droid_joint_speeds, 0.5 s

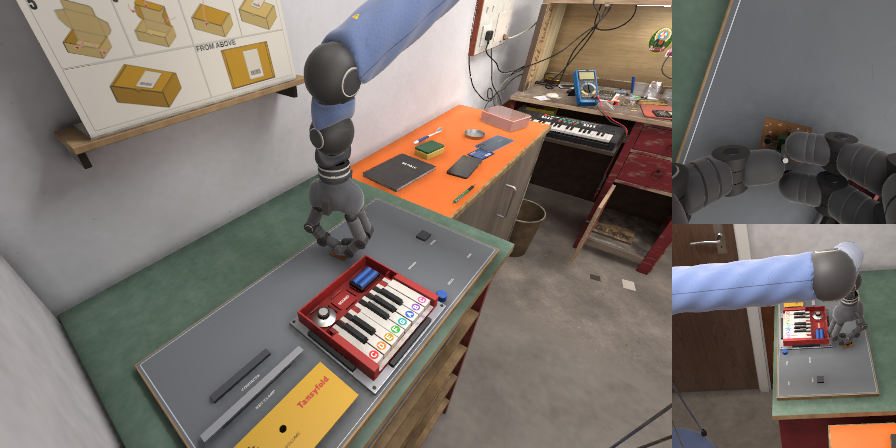R joints 100 33 -123 94 -62 7 -24, 802 -233 38, -1 0 -100, -99 10 1, 0, tips 0 -11 158, 15 10 160, -15 7 159. Torso joints 724. Camera 629 293 524, 25 -75 -60, -96 -29 -4

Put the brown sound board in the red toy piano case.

[0.05, 0.00, 0.01, 0.04, -0.03, 0.03, -0.09, 1.00, 0.000, 0.003, 0.000, 0.000, 0.000, 0.000, 0.000, -0.002, 0.000, 0.000]
